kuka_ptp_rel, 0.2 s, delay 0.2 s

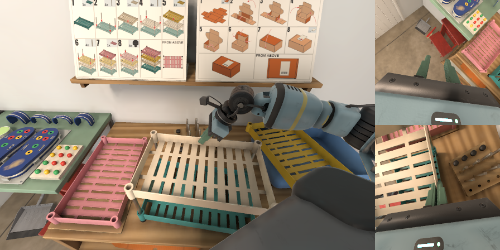R joints 89 67 -72 111 -91 62 -13, 501 -273 214, 28 41 -87, 82 -58 -1, 3. L joints 59 126 -46 134 -91 36 33, 368 494 334, 61 4 -79, 8 -100 0, 35. Torso joints 455. Base. Head -27 40. Camera 160 -39 630, 68 -35 -64, -45 -89 0

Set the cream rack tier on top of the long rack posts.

R: PTP_REL {A1 -0.57, A2 -0.03, A3 -0.19, A4 -0.07, A5 -0.40, A6 -0.59, A7 -0.12}
R: GRIP(0.0)
